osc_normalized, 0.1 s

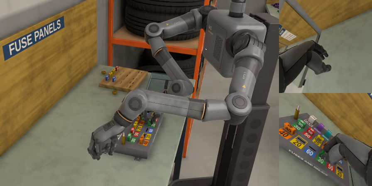R 424 84 60, 7 -5 -100, 92 -38 9, 3, tips 17 37 123, 24 56 125, 6 56 124, -14 43 57. L 667 436 169, -1 1 -100, -98 -17 1, 30, tips 17 -24 124, 26 -70 125, 6 -70 124, -13 -40 67. Base. Camera 739 1327 872, -18 -87 -46, -98 18 5

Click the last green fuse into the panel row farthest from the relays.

[0.000, 0.000, 0.006, 0.000, 0.000, 0.000, 1.00, -0.019, -0.119, 0.069, 0.000, 0.075, 0.038, 0.000, 0.062, 0.038, 0.000, 0.000, 0.000, 0.000, 0.000, 0.000, 0.000, 0.000, 0.000, 0.36, 0.000, 0.000, 0.000, 0.000, 0.000, 0.000, 0.000, 0.000, 0.000, 0.000, 0.000, 0.000, 0.000, 0.000, 0.000]
